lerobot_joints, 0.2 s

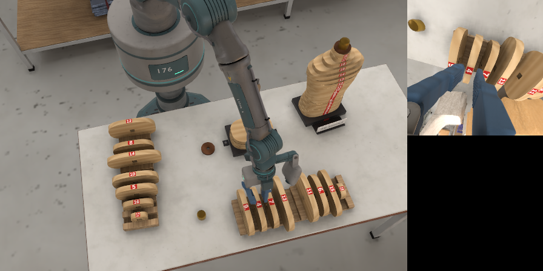R joints -15 61 80 -11 25 27, 715 158 136, 25 -2 -97, 6 100 0, 23. Torso joints 262. Base. Camera 1059 -86 1283, -47 10 -88, 29 96 -5
{"j1.pos": -14.6, "j2.pos": 61.4, "j3.pos": 80.0, "j4.pos": -11.1, "j5.pos": 24.9, "j6.pos": 27.5, "grip.pos": 26, "t1.pos": 261.7, "forward.pos": 0.0, "left.pos": 0.0, "turn_left.pos": 0.0}

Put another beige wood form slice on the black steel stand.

{"j1.pos": -14.5, "j2.pos": 63.4, "j3.pos": 78.8, "j4.pos": -11.4, "j5.pos": 23.9, "j6.pos": 27.7, "grip.pos": 26, "t1.pos": 261.7, "forward.pos": 0.1, "left.pos": -0.2, "turn_left.pos": 0.0}
